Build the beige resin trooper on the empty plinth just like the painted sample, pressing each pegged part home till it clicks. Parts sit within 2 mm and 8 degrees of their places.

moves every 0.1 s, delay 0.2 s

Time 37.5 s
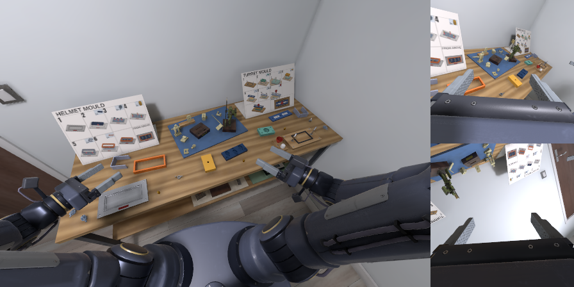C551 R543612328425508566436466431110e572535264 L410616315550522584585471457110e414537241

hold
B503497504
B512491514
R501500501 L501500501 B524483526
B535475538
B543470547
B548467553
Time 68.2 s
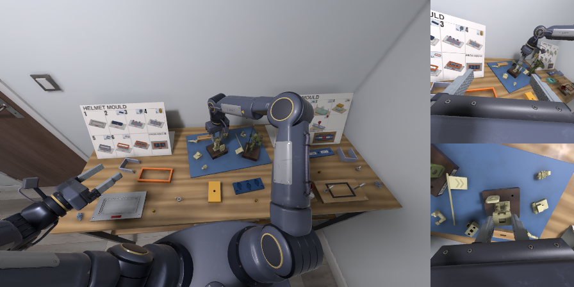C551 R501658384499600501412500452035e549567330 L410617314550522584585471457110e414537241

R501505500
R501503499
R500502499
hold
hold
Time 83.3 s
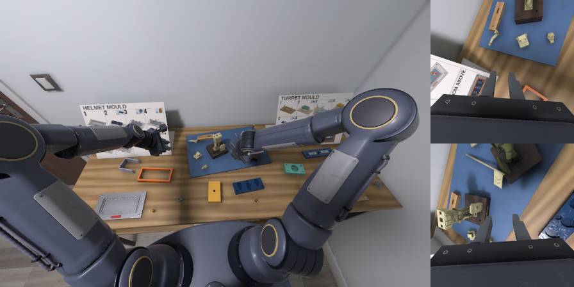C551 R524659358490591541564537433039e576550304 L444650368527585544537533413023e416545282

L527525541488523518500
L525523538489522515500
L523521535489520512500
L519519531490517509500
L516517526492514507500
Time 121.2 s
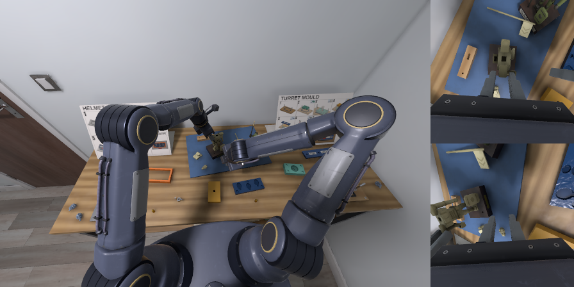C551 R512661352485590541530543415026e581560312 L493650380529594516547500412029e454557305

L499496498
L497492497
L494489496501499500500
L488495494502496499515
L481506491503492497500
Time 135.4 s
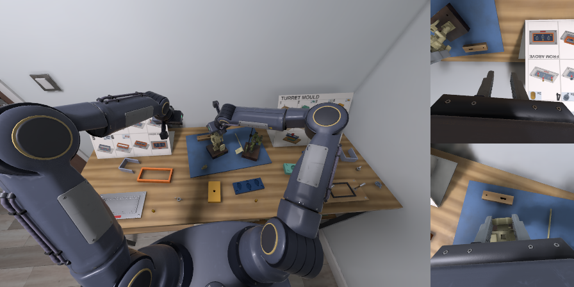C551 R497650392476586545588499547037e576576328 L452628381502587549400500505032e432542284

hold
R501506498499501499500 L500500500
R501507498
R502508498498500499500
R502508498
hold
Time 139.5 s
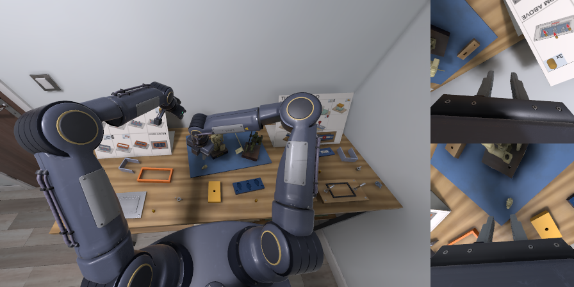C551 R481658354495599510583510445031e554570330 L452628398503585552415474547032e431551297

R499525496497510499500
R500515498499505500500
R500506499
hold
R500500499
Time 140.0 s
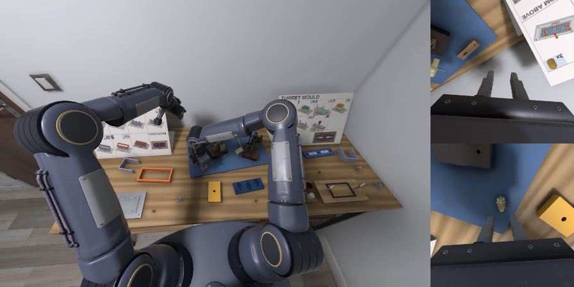C551 R480675351500600500563500423031e547579336 L452628398503585552415474547032e431550296

hold
hold
R500502499
R500507499
R500513500500499499500
R500516500
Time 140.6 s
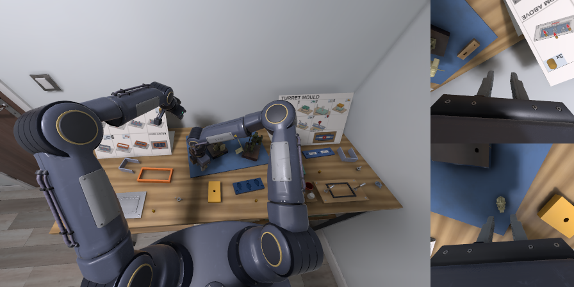C551 R480676351499600500563500423031e547579336 L452628398503585552415474547032e431551296

R500515499
R500510499
hold
R500500499
R501499499500500500469
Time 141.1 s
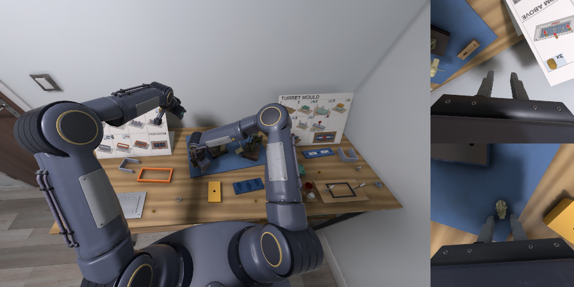C551 R480683351500600500564500423031e545583338 L452628398503585552415474547032e431551296

hold
hold
hold
hold
R500500499
hold
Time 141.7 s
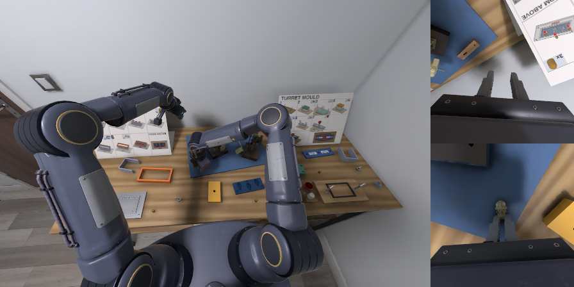C551 R480683351500600500564500423008e545583338 L452628398503585552415474547032e431551296

hold
R500496499 L501499498499497497497
R500492499 L502498497498493494500
R500485500501498501500 L503496496497486489500
R500480502503496503500 L505495495496480484500
R499476507506491505500 L507494493494475481500
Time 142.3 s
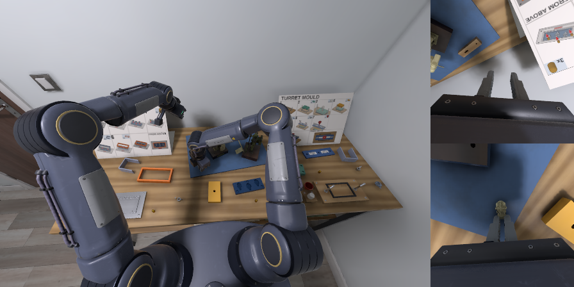C551 R480681351500600500564500423008e546582337 L453628398504586550411481541030e430551296

R498475511510485508500 L507494493493473480500
R497475515514479510500 L507493493492472479500
R496476516517476510500 L507493493491472480500
R496476517519476509500e524490490 L507494493490472481500
R497475518521477508500e524490490 L507494493490472481500
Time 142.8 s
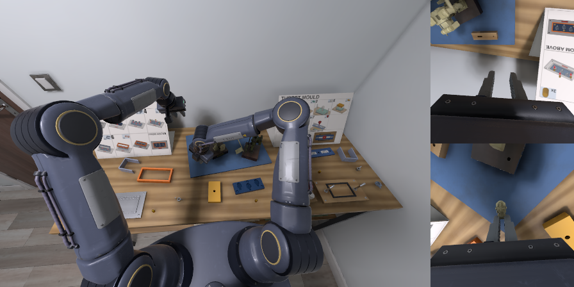C551 R479668357485598516581521445008e554575333 L456625395513589544402518493029e431550295

R497474518523477507500 L507494493489471482500
R496473517524478506500 L506493493488471482500
R497474517524479505500 L507494493488471483500
R497473517525480504500 L506494493487471484500
R498473517527482502500e518502494 L507493492486472484500
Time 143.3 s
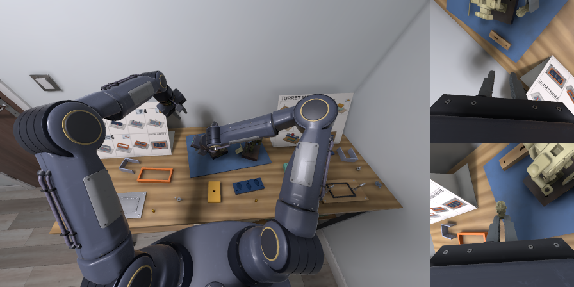C551 R477655367461582541590544497008e565569327 L460622391523591535431541440029e433549296

R497472517528483501500e522512499 L506493492485471484500
R497472517529484501500 L506493493485471485500
R498472516530486500500 L507494493484471487500
R498472516530488499500 L507494492483471487500
R498474514528490499500 L507493492483471487500
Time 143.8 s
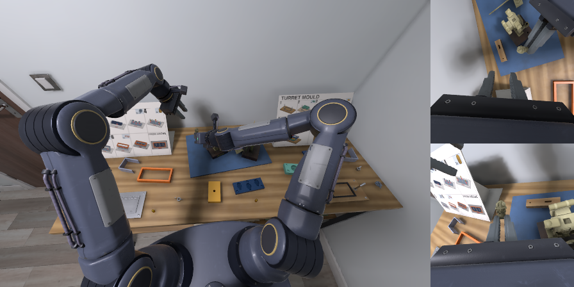C551 R475641376442555560581535547008e575570324 L463618388533591525485532406029e435549296

R499479511522493499500e516526506 L506493493483471488500
R499486507515496499500 L506493493482472489500
R500492504508498500500 L506493492481472490500
R500497501503499500500 L506494492481473491500
R500499499501500500500 L507499494483476492500
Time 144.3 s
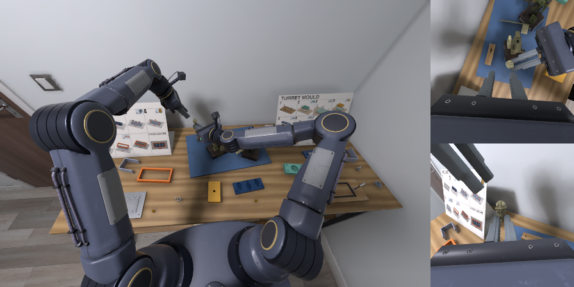C551 R475631382434531568574510567008e584582327 L467615385542589516540498408029e437550297

L508503496487482494500
L508508497492489496500
L507510498496495498500
L505508499
L502503500
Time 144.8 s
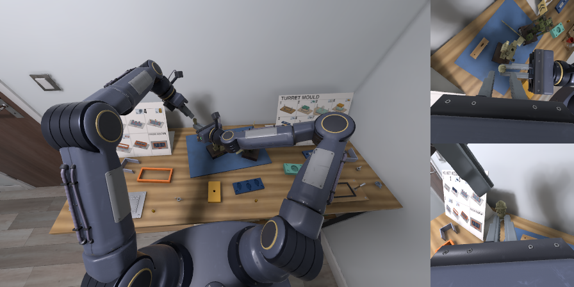C551 R475630383434530569574510567008e584583327 L471617383547588509566472430029e439551299

L501501499
hold
hold
L499499499
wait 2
L501502499
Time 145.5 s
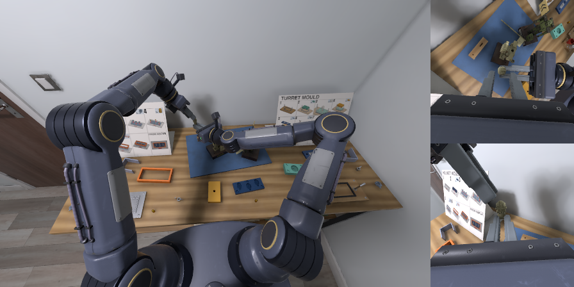C551 R475630383434530569574510567008e584583327 L472619383548587509566471431029e440552300

L503506500
L506511501499499500500
L508514501
L507512501
L505508500
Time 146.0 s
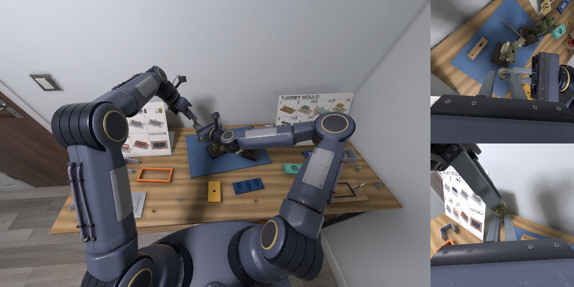C551 R475630383434530569574510567008e584583327 L474622384547588509567471432029e440553301

L502503499
hold
hold
L500499499500500500471
hold
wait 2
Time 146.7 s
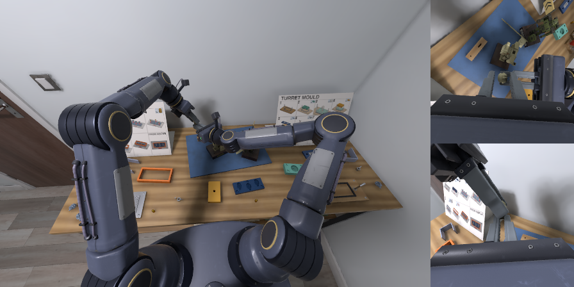C551 R475630383434530569574510567008e584583327 L475625384547588509567471432029e442554303

hold
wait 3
R500499499500500500511
hold
hold
hold
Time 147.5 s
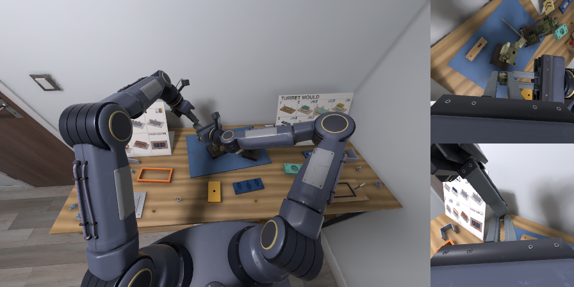C551 R475630383434530568574510567008e584583327 L476625384547588509567470432017e442554303

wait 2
R500499498
R503498495
R507496491
R512494487
R520496484496502500500 L503501499502501501500
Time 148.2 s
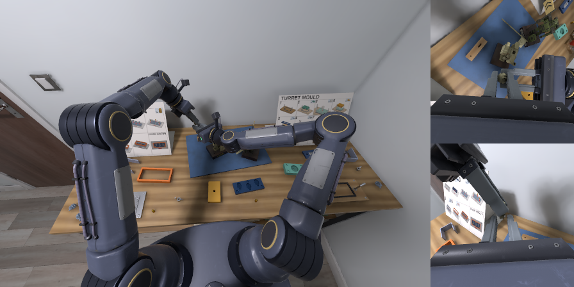C551 R475630382434530569574510567019e585583326 L476626384547588509567471432017e442554303

R528500484491505500500 L510505499504503501500
R536504485485510499500 L522512499508506502500
R544510487479514499500e502457463 L536520499512510503500
R548514488475517499500e495454459 L544525499515512504500
R552517488474520499500e484451457 L546529499516513504500
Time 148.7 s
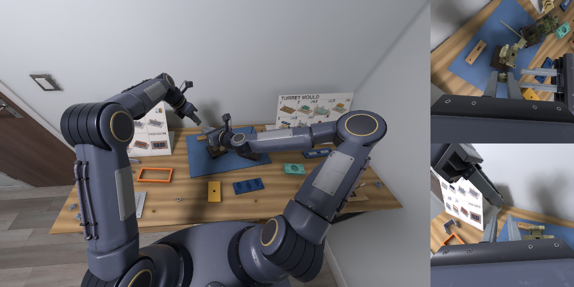C551 R488630375439539569579518559019e591571315 L480628384547588512564476427017e443554302

R548515489477521499500e476454461 L537525499513511504500
R543512490481520498500e473463468 L523519499508507502500
R538510491483518498500e475472475 L512513499505503501500
R541510490484520498500e486483481 L506509499
R548512488483524497500e497492487 L502505499501501500500
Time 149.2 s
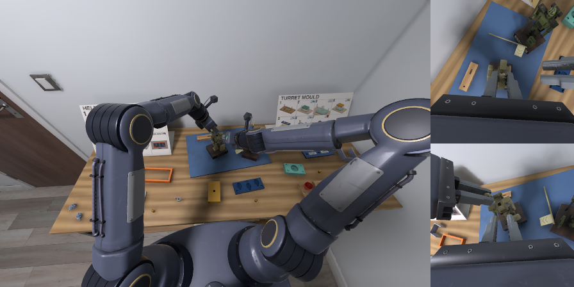C551 R514638369464568564593533517019e583548295 L500641384544587523549498413017e452556304

R550515486482526496500e502498492 L500502499
R545513487484525496500 L499501499
R535510489488519497500
R522505492493512497500
R512503495496507498500
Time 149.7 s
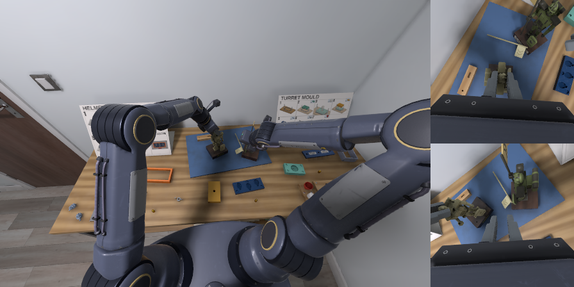C551 R538644364492586550591527468019e580543287 L502645384544586524547500412017e453557305

hold
hold
hold
hold
hold
R499499500
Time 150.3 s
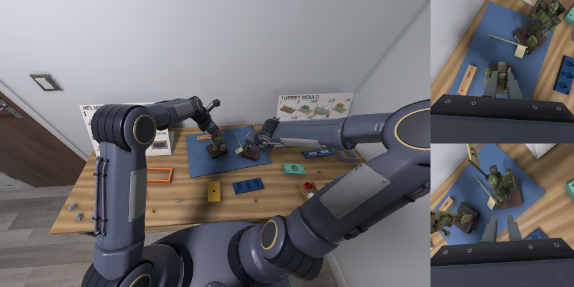C551 R544646362499590544587522456019e580543287 L502645384544586524547500412017e453557305

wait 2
L499500499
L499501499
L500502500500500501500
L500504500
L500505499
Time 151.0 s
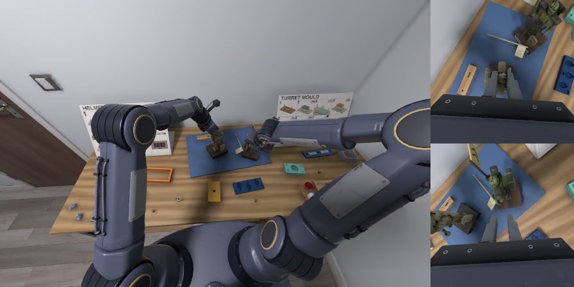C551 R544646362499590544587522456019e580544287 L502645385544586524547500412017e453557305

L499504499
L499503499
R499499499
L499500499
hold
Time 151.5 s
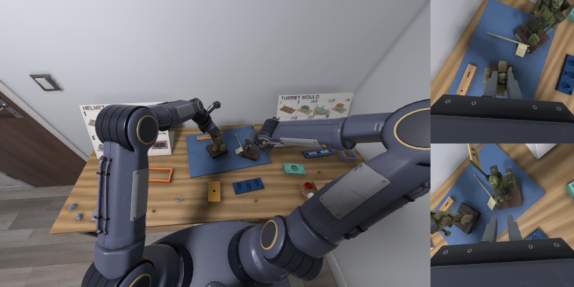C551 R544646362499590544587522456019e580544287 L502647385543587524547500412017e454558306

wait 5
L499501499
L499503498
L499504498
L499505498499500501500
L499506498
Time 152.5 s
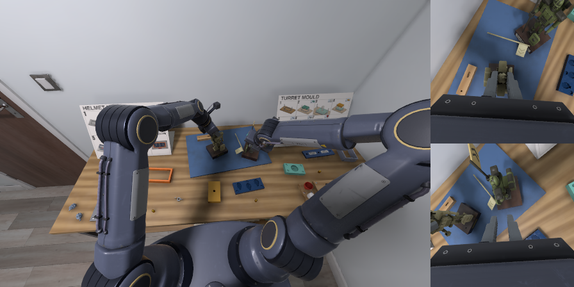C551 R544646362499590544587522456019e580544287 L502648385544587524547501412017e453558306

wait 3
L499508498
L499509497
L498509498
hold
hold
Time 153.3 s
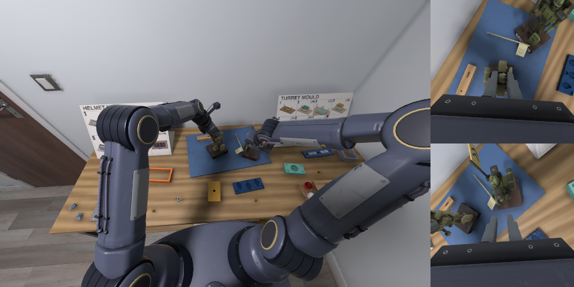C551 R544646363499590544587522456019e580544288 L502648385544587524547501412017e454558307

L499506498
L499504498
L499501498499500500500
L499499498
hold
hold
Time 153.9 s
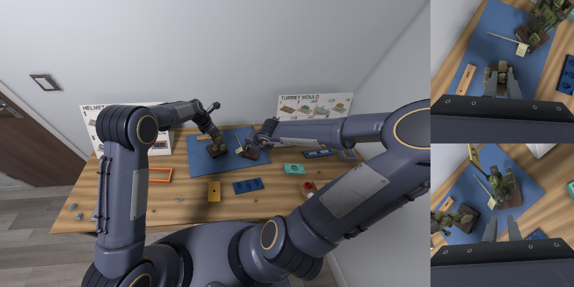C551 R544646362499590544587522456019e580544287 L502648385544587523547500412017e453558306

L499498498500500500510
L499498498500500500509
hold
hold
hold
L499500499
